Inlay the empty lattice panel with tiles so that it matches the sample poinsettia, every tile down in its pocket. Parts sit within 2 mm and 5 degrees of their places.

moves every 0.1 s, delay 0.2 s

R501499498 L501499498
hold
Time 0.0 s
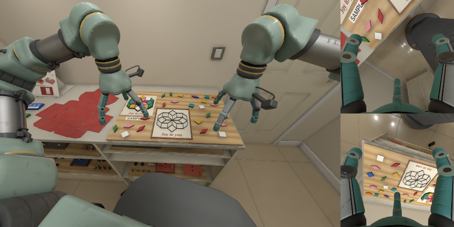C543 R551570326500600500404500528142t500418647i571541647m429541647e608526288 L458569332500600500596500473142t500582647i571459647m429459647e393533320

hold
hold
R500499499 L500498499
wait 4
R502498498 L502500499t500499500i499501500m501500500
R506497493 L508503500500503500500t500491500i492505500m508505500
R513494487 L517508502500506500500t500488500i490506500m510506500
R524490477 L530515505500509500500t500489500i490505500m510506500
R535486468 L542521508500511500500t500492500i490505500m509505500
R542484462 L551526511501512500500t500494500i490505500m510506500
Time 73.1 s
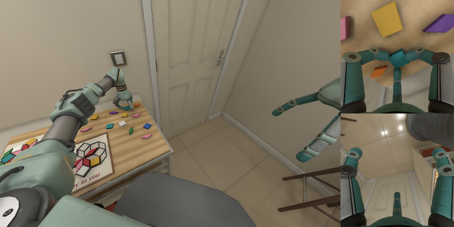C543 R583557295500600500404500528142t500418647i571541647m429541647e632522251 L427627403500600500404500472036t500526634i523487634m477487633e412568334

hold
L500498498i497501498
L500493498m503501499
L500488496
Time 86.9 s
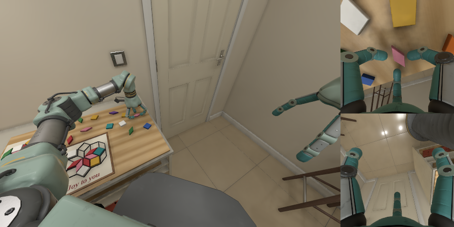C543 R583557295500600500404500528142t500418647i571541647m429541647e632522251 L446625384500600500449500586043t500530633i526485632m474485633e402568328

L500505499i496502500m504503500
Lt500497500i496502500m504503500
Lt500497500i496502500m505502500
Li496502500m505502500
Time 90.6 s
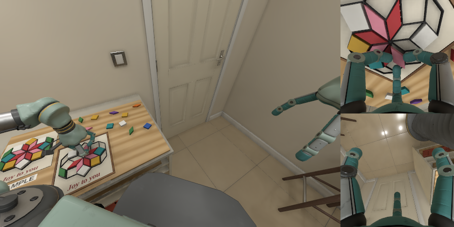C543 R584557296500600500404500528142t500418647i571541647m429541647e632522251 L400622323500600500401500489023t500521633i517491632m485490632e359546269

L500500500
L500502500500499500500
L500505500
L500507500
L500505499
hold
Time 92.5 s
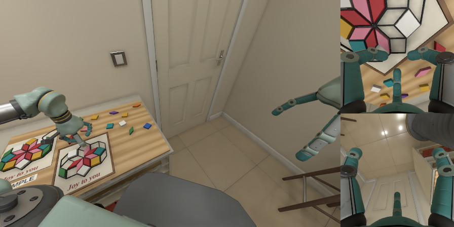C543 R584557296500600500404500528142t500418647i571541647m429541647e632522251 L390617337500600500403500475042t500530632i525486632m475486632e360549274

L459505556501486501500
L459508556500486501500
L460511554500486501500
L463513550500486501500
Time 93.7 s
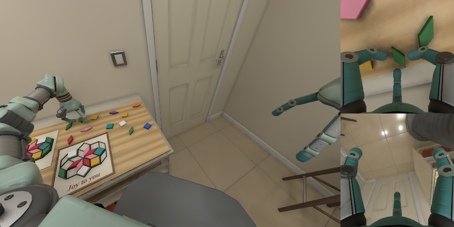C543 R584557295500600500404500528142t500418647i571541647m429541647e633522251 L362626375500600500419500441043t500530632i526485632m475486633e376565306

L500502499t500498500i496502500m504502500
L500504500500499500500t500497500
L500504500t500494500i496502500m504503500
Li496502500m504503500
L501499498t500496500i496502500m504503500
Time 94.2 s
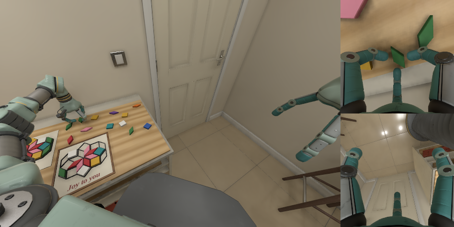C543 R584557295500600500404500528142t500418647i571541647m429541647e633522251 L362627376500600500420500440036t500527632i522487632m478487633e377566307

Lt500497500i496502500m505502500
Lt500497500i496503500m505502500
Lt500497500i496503500m505502500
Lt500496500i496503500m504503500
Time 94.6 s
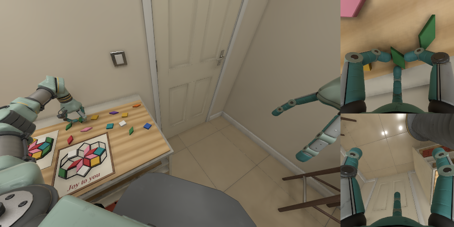C543 R584557295500600500404500528142t500418647i571541647m429541647e633522251 L362627376500600500420500440027t500523632i518489632m483490633e377566306

Lt500500499i499501499m501501499
Lt500499498i497502497m503502497
hold
L501499499t500497499i497502498m503503498
L501498499i498502499
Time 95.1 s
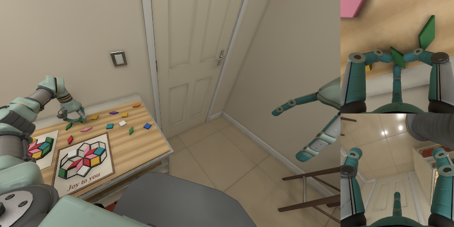C543 R584557295500600500404500528142t500418647i571541647m429541647e633522251 L362627376500600500420500440022t500522632i516490632m486491632e377566306

L501493499
L501488498500501500500
L503482491500503500500
L505479482500506500500
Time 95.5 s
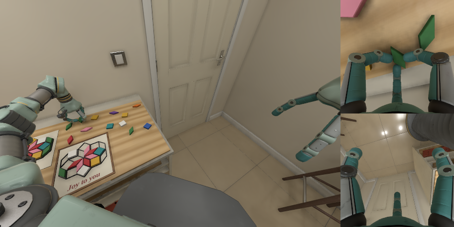C543 R584557295500600500404500528142t500418647i571541647m429541647e633522251 L362626376500600500420500440022t500522633i516490632m486491633e377566307

L509480467500509500500
L513483455500511500500
L516487446500512500500
L518490441500512499500
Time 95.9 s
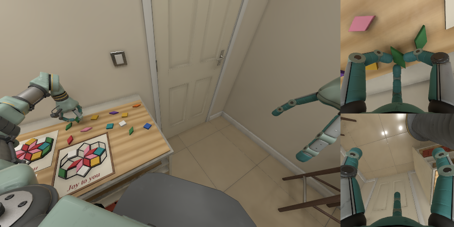C543 R584557295500600500404500528142t500418647i571541647m429541647e633522251 L364620367499600500415499448022t500522633i516490632m486491633e369561296

L518493440500512499500
L518496440500512499500
L518498440500512499500i499503499m501503499
L518499440499512499500
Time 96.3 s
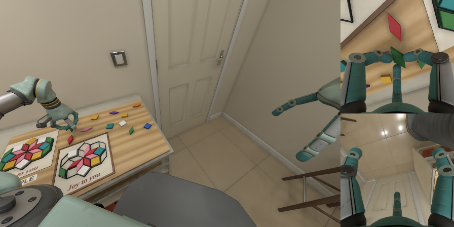C543 R584557296500600500404500528142t500418647i571541647m429541647e633522251 L370617348499600501408499461022t500522633i516490632m486491633e361551278

L518501440499512499500e494476455
L518504441499512500500e496480456
L517508445500512500500
L515510452500512500500
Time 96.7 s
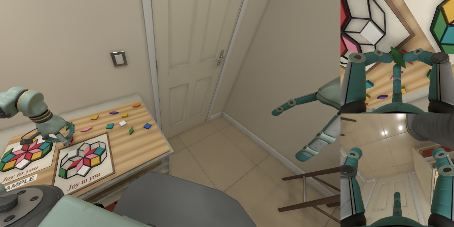C543 R584557296500600500404500528142t500418647i571541647m429541647e633522251 L376618328499600500403499474022t500522633i516491632m486491633e358542262

L511510463500510499500
L508508474500509499500
L504504485
L502501493
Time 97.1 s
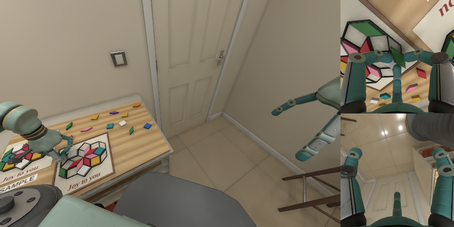C543 R584557296500600500404500528142t500418647i571541647m429541647e632522252 L380622314500600501401500487022t500522633i516491632m486491633e358537252

hold
hold
L500500500500502500500
L500502500500503500500
L500505500500503500500
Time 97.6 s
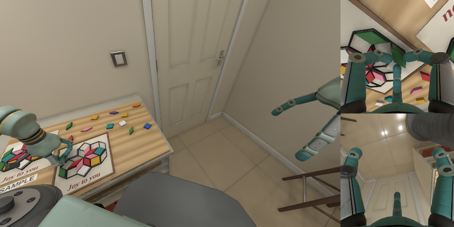C543 R584557296500600500404500528142t500418647i571541647m429541647e633522251 L380623313500600500401500489022t500522633i516491632m486491633e358537251

L500507499
L501505499
hold
hold
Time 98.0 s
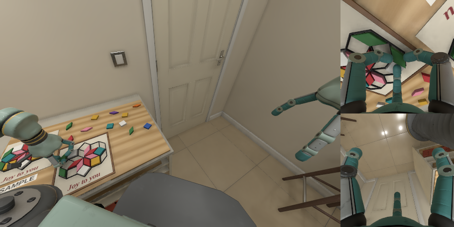C543 R584557296500600500404500528142t500418647i571541647m429541647e633522251 L380625313500600500400500492022t500522633i516491632m486492633e358538252

Li497501499m503501498
Lt500499500m503500499
Lt500497501i497500501m503500501
Lt500496501i497501501m503501501
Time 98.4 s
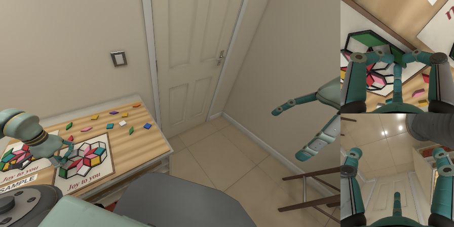C543 R584557296500600500404500528142t500418647i571541647m429541647e632522251 L380625313500600500400500492016t500519631i513492631m488493631e358538252

Lt500496501i497502501m503502501
Lt500495500i496502500m504502500
L500498500t500495500i496503500m504502500
L501496501t500495500i496503500m504503500
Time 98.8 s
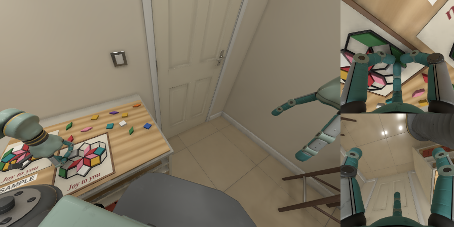C543 R584557296500600500404500528142t500418647i571541647m429541647e633522251 L380625313500600500400500492008t500514633i510494632m492495632e358538252

Lt500495500i496502500m504503500
Lt500495500i496502500m503502500
Lt500495500i496502500
L500497499t500505499i505497499m494496499
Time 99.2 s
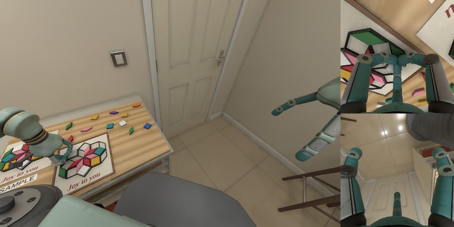C543 R584557296500600500404500528142t500418647i571541647m429541647e633522251 L380624313500600500400500492000t500509633i507496634m494497634e358538252

L500492499t500514499i512493498m487492498
L500486501t500519500i519489499m480489499
L501482508t500518500i517490500m483490500
L501481519
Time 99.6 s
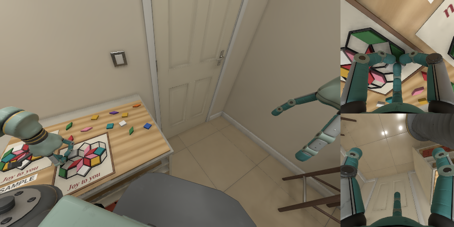C543 R584557296500600500404500528142t500418647i571541647m429541647e633522251 L380623314500600500400500492024t500521633i517490632m483490632e358537252

L502485534500501500500
L501490547
L502495556
L502498560500501500500
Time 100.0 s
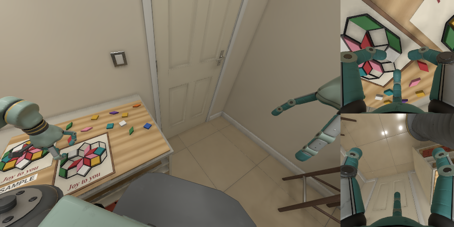C543 R584557296500600500404500528142t500418647i571541647m429541647e632522252 L380618324500600500400500493048t500532633i528484633m473484633e358539259

L502499561
L502500560
L502502560
L502505560501501500500
